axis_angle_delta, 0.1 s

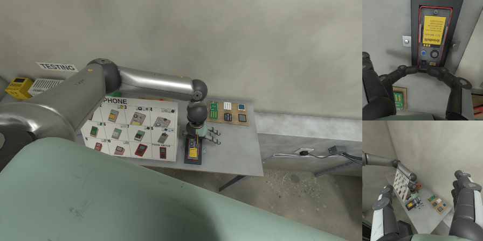R 400 -292 553, 42 90 -15, 91 -42 2, 126, tips 0 -75 145, 23 74 147, 0 74 147, -23 74 147. L 441 53 35, 1 -7 -100, -23 97 -7, 16, tips 0 18 129, 23 -102 129, 0 -16 131, -23 -102 129. Base. Head 19 60. Camera 117 19 753, 47 16 -87, 32 -95 0

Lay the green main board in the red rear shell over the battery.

right position: 0.0 0.0 0.0; rotation: -0.71 -0.70 -0.06 0.1
left position: 1.5 -0.4 1.7; rotation: 0.10 0.10 0.99 0.5; gripper: 2.9; thumb: 0.0 0.7 0.0; index: 0.0 0.0 0.1; middle: 0.0 -0.7 0.0; ring: 0.0 0.1 0.1
base: 0.0 0.0 0.0
